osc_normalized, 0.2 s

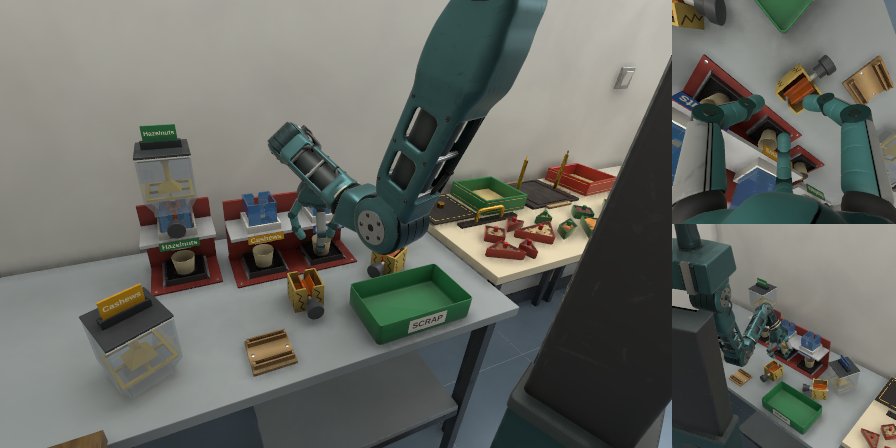R 427 -95 170, 0 0 -100, 11 99 0, 56, tips 0 -35 152, 30 17 152, -34 20 152. Base. Camera -94 402 611, 60 -64 -49, -71 -70 4

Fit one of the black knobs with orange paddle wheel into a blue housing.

[-0.153, 0.159, -0.190, -0.004, 0.000, 0.124, 0.27, 0.000, -0.014, 0.003, 0.015, 0.009, 0.003, 0.015, -0.010, 0.002, 0.000, 0.000, 0.000]
